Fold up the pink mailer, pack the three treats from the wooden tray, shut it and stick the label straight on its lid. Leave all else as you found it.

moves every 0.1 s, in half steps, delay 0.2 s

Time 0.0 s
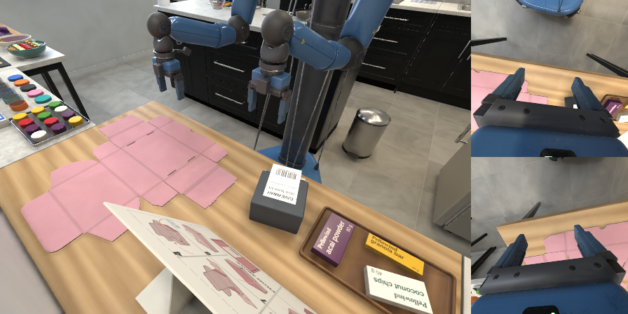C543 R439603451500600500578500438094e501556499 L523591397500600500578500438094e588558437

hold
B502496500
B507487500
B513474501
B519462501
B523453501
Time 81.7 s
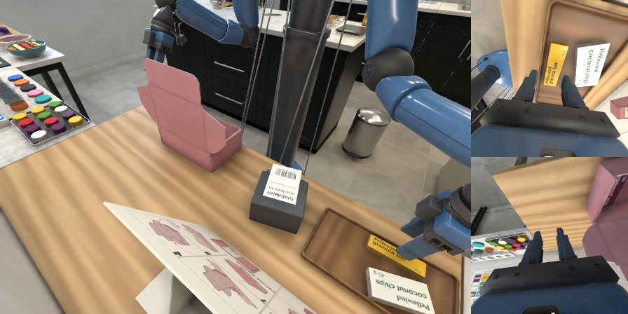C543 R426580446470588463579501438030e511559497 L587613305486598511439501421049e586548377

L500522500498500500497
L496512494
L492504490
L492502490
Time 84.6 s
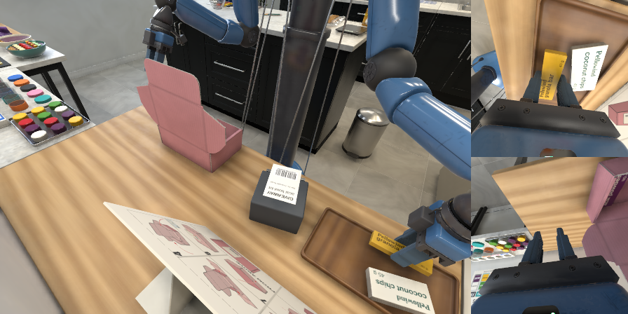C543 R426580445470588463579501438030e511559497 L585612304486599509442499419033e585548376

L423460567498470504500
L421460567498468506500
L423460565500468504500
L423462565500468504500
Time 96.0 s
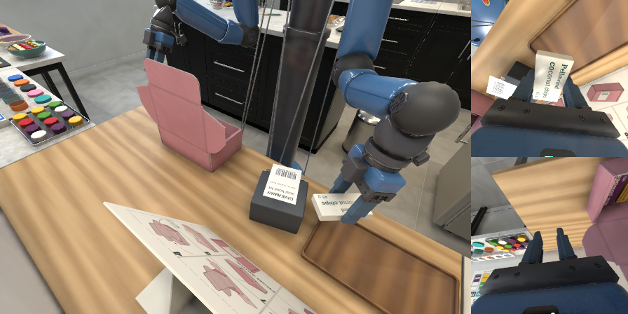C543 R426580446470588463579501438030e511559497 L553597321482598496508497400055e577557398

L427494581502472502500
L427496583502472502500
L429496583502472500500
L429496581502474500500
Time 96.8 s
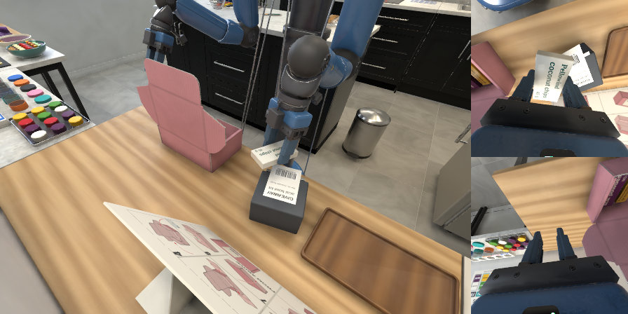C543 R426580446470588463579501438030e511559497 L522594358485598490548498412055e579561422

L423504577504474500500
L421502577504472500500
L421502577502472498500
L417510567500474500500
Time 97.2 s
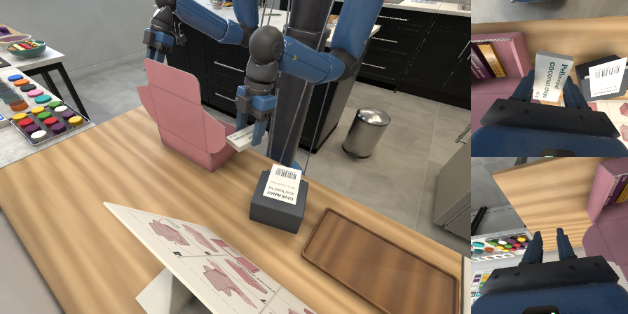C543 R426580446470588463579501438030e511559497 L506594375488599489565500424055e578561422

L408524550498476504500
L425524531498484504500
L461512513
L490502502500498502500
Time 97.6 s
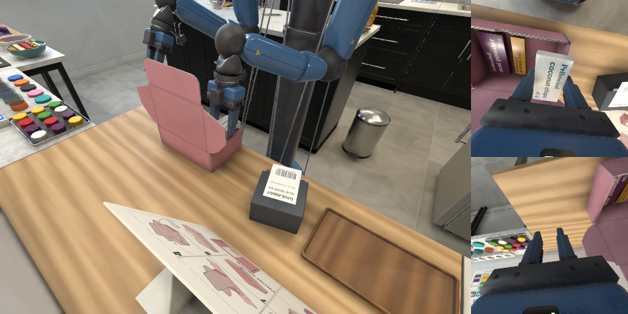C543 R426580446470588463579501438030e511559497 L488598388490599486578499438055e569560420

hold
hold
L490530498
L478562495
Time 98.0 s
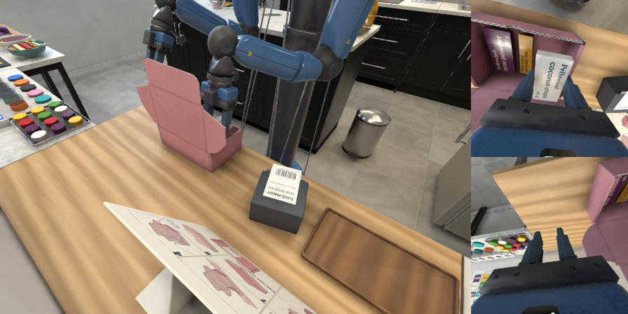C543 R426580446470588463579501438030e511559497 L485599389490598486579499439055e566560419

L484572497
L494568498
L500560500
L502546500
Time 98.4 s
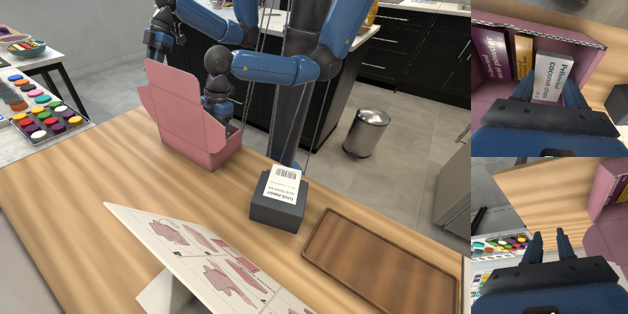C543 R425580446470588463579501438030e511559497 L482613388490599486579499439055e565560419

L502532500
L500520500500500500504
L500510500
hold
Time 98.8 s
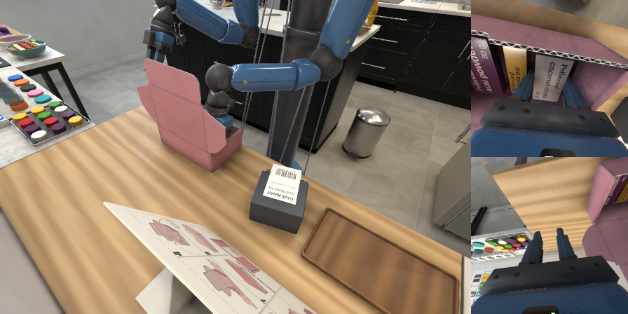C543 R426580446470588463579501438030e511559497 L483621388490598486579499439055e565560419

hold
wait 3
L500478500
L500454502
L502438504
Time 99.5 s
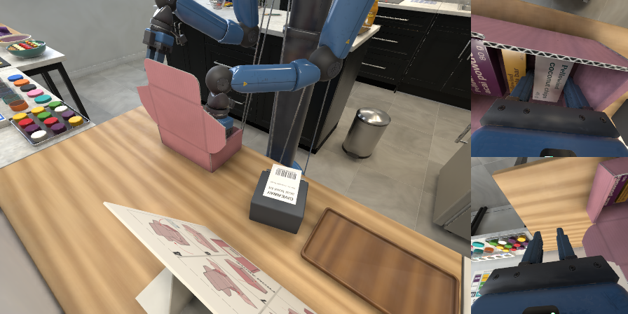C543 R426580446470588463579501438030e511559497 L482622388490598486579500439059e565560419

L506430506500500500497
L506424508
L506420510
L504418506
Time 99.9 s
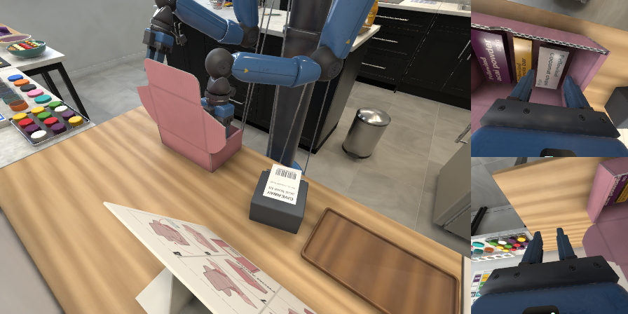C543 R426580446470588463579501438030e511559497 L483609389490598486579500439059e565560419

L502424502
L500454500
L500484500
hold
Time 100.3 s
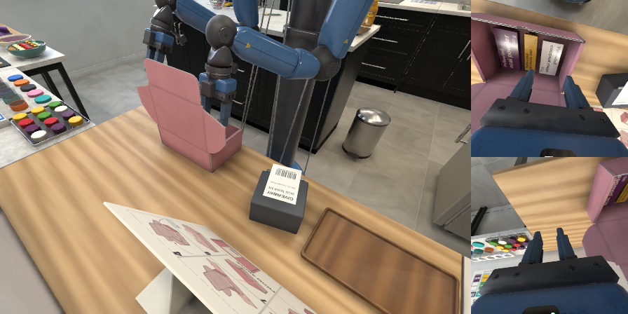C543 R426580446470588463579501438030e511559497 L484592391490598486579500439059e563559419

L500500500500500500497
hold
L500500500500500500497
hold
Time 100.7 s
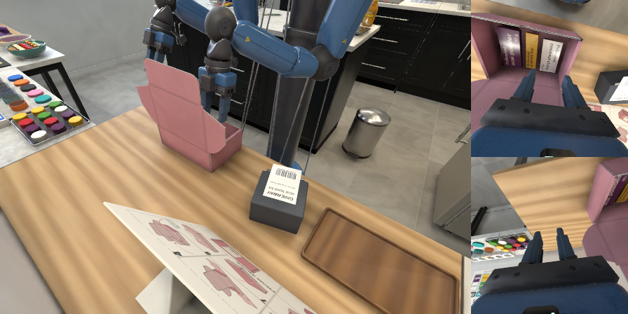C543 R426580446470588463579501438030e511559497 L484590391490598486579500439053e562559419

hold
B498499500
L500500500 B491494500
B480487500
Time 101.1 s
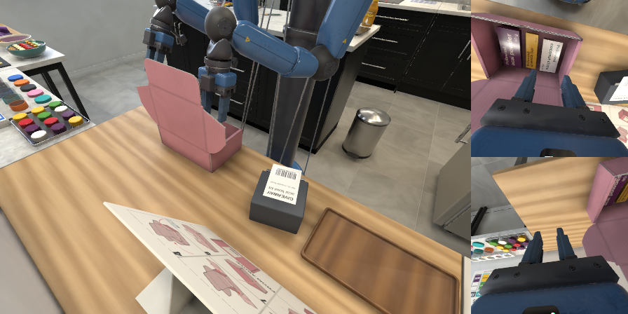C543 R426580446470588463579501438030e511559497 L484590391490598486579499439050e562559419

B471480500
B466476500
B464475500
B466477501
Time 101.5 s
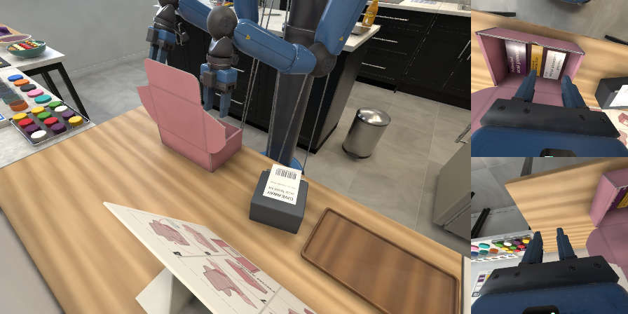C543 R426580456470588464579502438030e512559506 L485590401490599487579500439050e563559428

B472481501
B481487500
B491494500
hold
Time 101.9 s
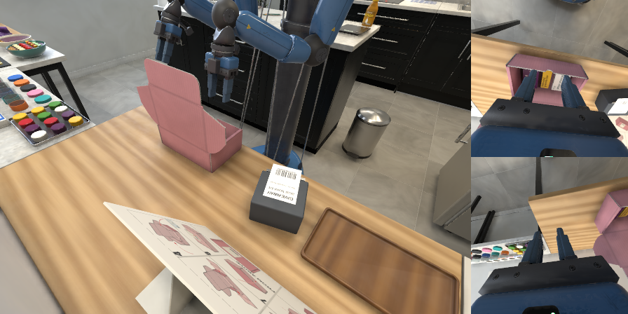C543 R428580475470588463579501439030e513559524 L486589420490598485579499439050e564559446

hold
hold
hold
hold
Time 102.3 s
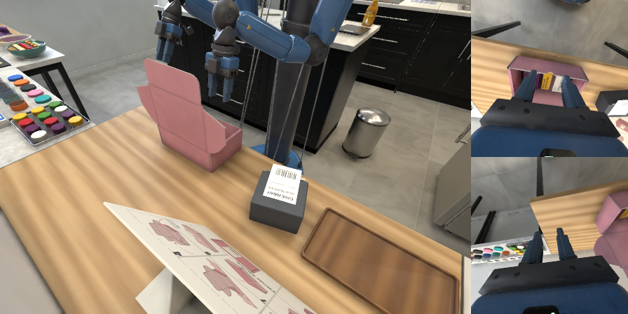C543 R428580475470588463579501439030e513559527 L486590420490599486580500439050e564559448

hold
hold
hold
hold
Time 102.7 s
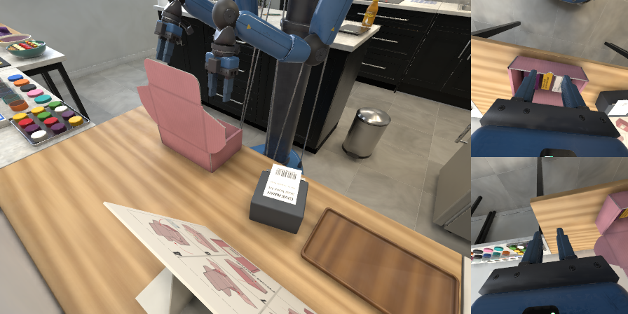C543 R428580476470588463579501438030e513559526 L486590421490598486579499439050e564559448

R500500496500498500520 L502500496500502500500
R499500478500484500500 L509500478498514506500
R496502458500470500500 L516500461498528512500
R494502448500464498500 L518502451497532514500
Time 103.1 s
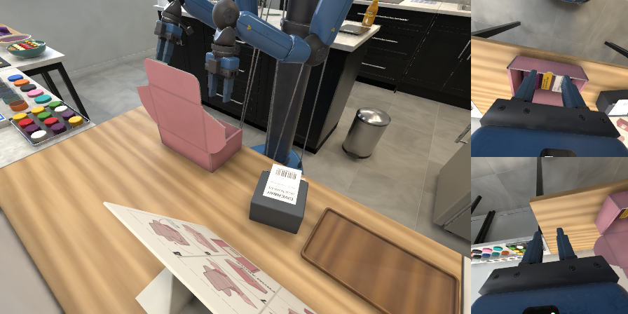C543 R428580473472588462582501443030e511560526 L487590418487598486577501436050e566559448

R496502444500462498500 L516502447497532514500
R494502444500462500500 L516502449497534514500
R494504448500462500500 L518502451498534512500
R496502450500462498500 L520502451498534512500
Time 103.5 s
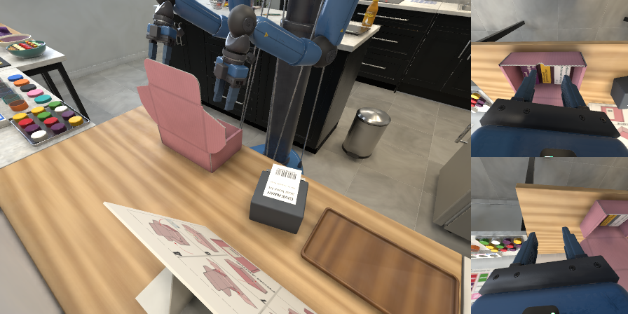C543 R426581463483588456593501464050e503561523 L490590408476596489560506421050e571560448

R496502450500462498500 L518502451497534514500
R496502450500464500500 L518502451495532514500
R494502448500464500500 L520502453495532514500
R496502448500462498500 L520500453497534514500
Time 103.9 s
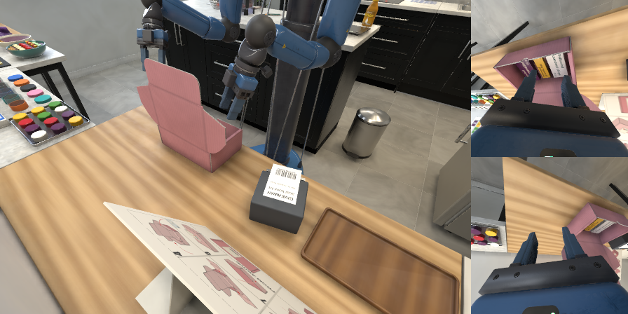C543 R425582451497588453600500493050e492561517 L494591397464593496537510408050e574560447

R496502450500464498500 L520500451498534512500
R496502452502464500500 L518502451498534512500
R494502452500464500500 L518502453498534512500
R494502450500462498500 L520500453495532514500
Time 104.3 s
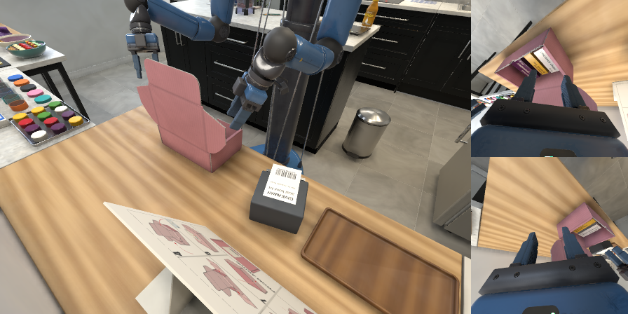C543 R424582440511589455598499521050e481559509 L498591386454589505511511401050e574560444

R494502452500462500500 L522502453497532514500
R496502452500464500500 L522502453498534512500
R496502452500464498500 L520500453496534512500
R494502452500464500500 L520500453497532514500
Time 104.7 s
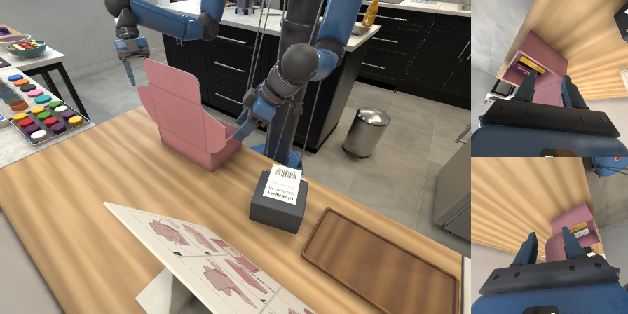C543 R422583428525589461586498551050e468553497 L503591374447583517481509402050e571558433

R492502454500464500500 L522500453497532514500
R494502454500464500500 L518498453498534512500
R494500456500466500500 L506496450498534510500
R497500474500478500500 L474486443502532508500
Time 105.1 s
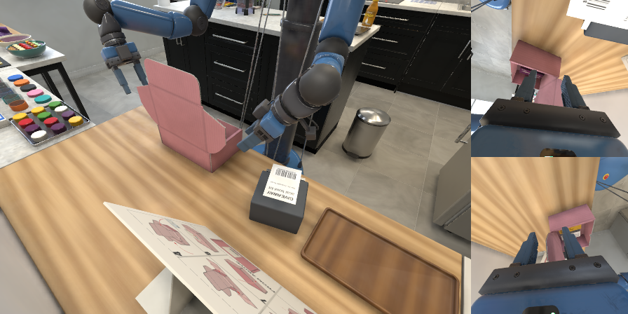C543 R421584418535588469570498571050e461548489 L506592365445578528459504409050e570555424

R498500492 L448478442504528506500
L459482466504516504500
L486494491
hold
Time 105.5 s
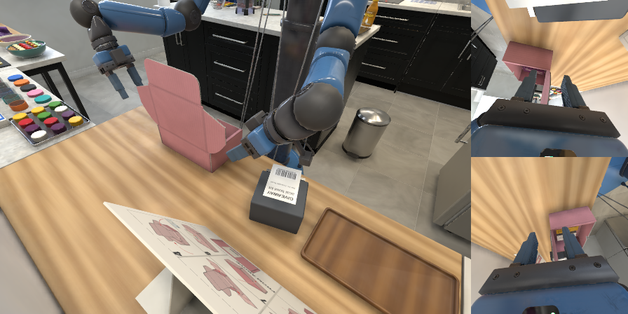C543 R420584413539588474560497580050e456542482 L499588353448574542440503420050e562544404

hold
hold
hold
hold
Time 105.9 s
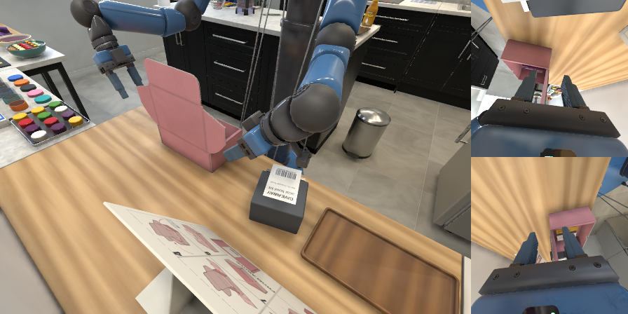C543 R420584414538588473561498580050e456542482 L499588353448574542439503421050e561542402

L498500500
hold
R500498502
hold
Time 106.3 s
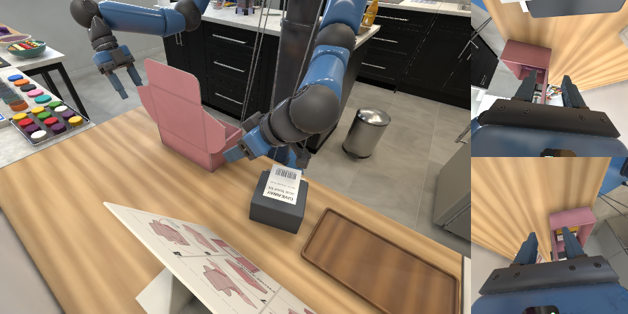C543 R420584414538588473561498579050e456542482 L499588353448574542439503420050e561542402

hold
hold
R523502485 L479502517
R543504470500502500500 L457504536
R551506464 L450504542498498498500
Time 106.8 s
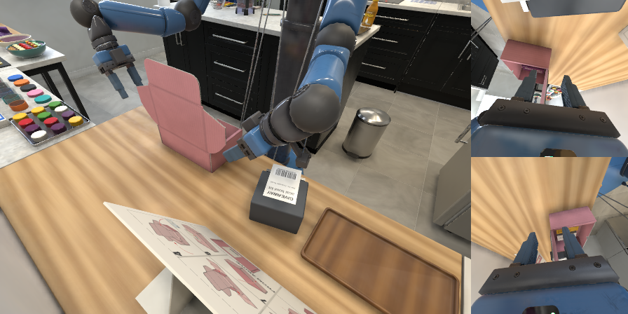C543 R420584414538588473561498579050e456542482 L499588353448574542440503420050e561542402

R549506466 L454502538
R531502479 L471500523
R510500494 L492500508
hold
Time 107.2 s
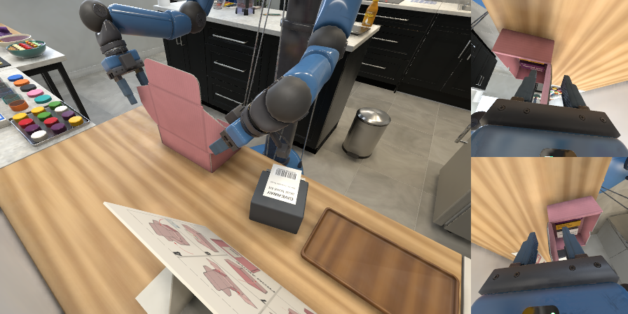C543 R431585406538588473561498579050e462544480 L488589362448575541440503420050e557545408

R500500500500500498460 L500500500502500502460
R500498500500502500460 L500500500500500502460
R500498500500500500460 L502500500500500500460
hold
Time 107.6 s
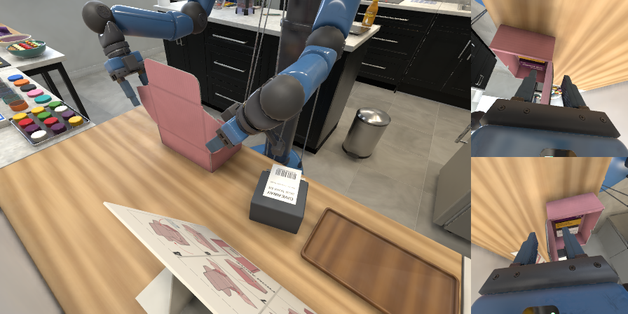C543 R431586405539588473561497579050e462544480 L488589362448574542440503420050e557545408

R500498502500500500500 L500498500500500500460
R500500502500500500461 L500498500500500500471
hold
hold
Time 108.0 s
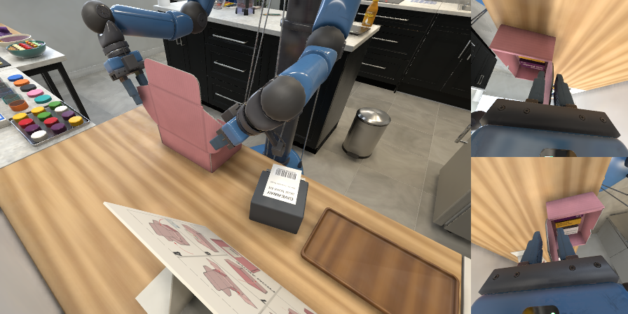C543 R431585405538588473562497579025e462544480 L488589362448574542440503420015e557545408

hold
hold
hold
hold
hold
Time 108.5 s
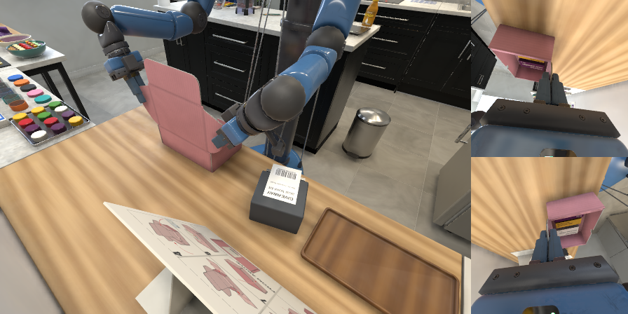C543 R431585405539588473562497579007e462544480 L488589362448574542440503420006e557545408

L500500502
R502498502 L500498504
hold
R502498500
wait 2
R508498504500516502500 L502500508498484500500
R512498508498532502500 L504500512498468500500
R516498511498538502500 L505498518496462502500
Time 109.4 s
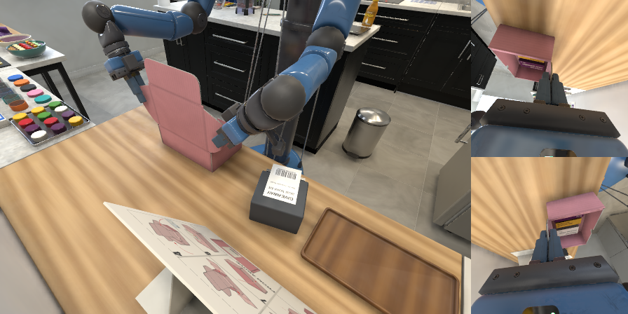C543 R431585406538588473563497578007e463545482 L488589362447574541442503419006e559547410

R516498511498538502500 L505498518496462502500
R518500509498538502500 L503500518498462502500
R516500507498538502500 L501502516498462502500
R516500505498538502500 L499502516498462502500
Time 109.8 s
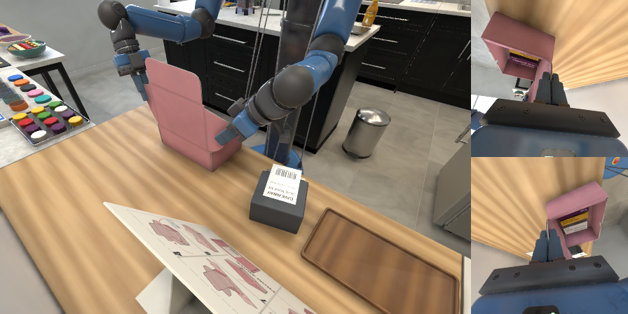C543 R434585408527588462582500557007e471552490 L490589365437574522467500406006e566554424

R516500505498538500500 L499500516498464502500
R518500505498538500500 L499500518498464502500
R518500505496538502500 L497500518498464502500
R518500503496538502500 L497500518498462502500
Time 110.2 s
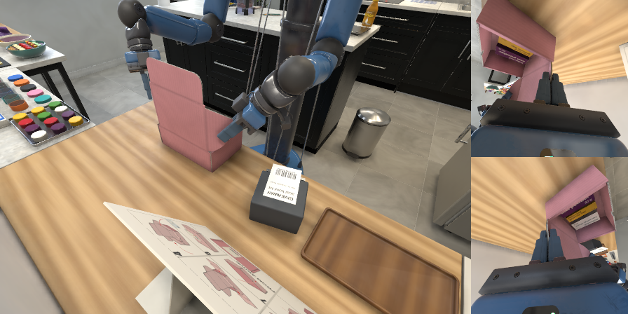C543 R436585410514588454595501531007e478556496 L490589368432574502495499400006e572559436

R518500503498536500500 L497502516498462502500
R516500501498536500500 L495502516498464502500
R516500499498536500500 L493500514498464502500
R516500497498538500500 L493500514498464502500
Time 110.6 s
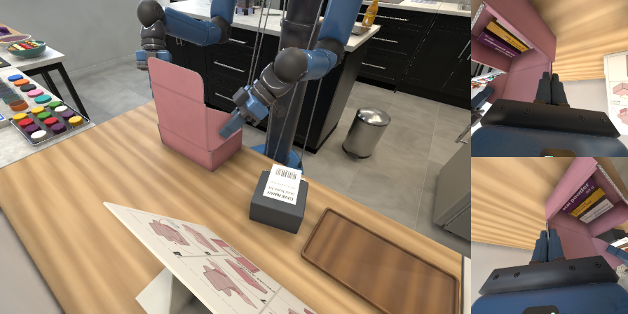C543 R440586411499587451600502503007e485558502 L490590371434572482524498403006e577561446

R516500497498538500500 L493500514500464502500
R516500499496536500500 L493500516498464504500
R516500499496536500500 L493502516498464504500
R516500497494536502500 L491502514498464506500
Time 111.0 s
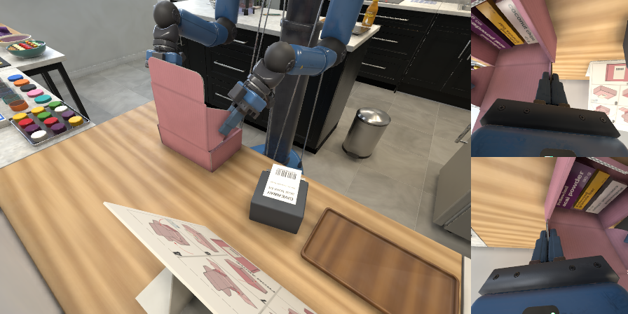C543 R442586410487586451597502477007e489559505 L489590374439572465548498412006e580561451

R516502495494536502500 L492502512496464506500
R516502495492536502500 L491504514496464506500
R516502497490534502500 L493504514494466508500
R516506503484528507500 L497508514487474514500
